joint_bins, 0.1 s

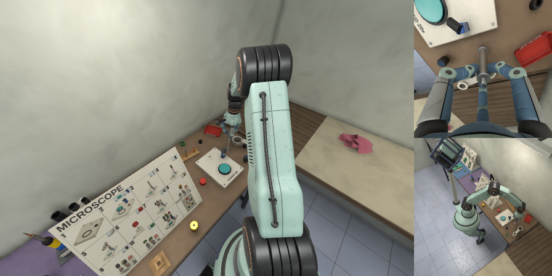R joints 44 36 92 7 47 -4, 386 -378 937, 1 0 -100, 71 -70 1, 19, tips 0 -16 146, 16 9 146, -16 9 146. Torso joints 290. Base. Camera 29 153 1543, 50 -49 -72, -70 -71 0

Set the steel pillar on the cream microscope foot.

128 126 128 128 131 128 7 128 128 128 128 128 128 127 128 128 128 128 128 128
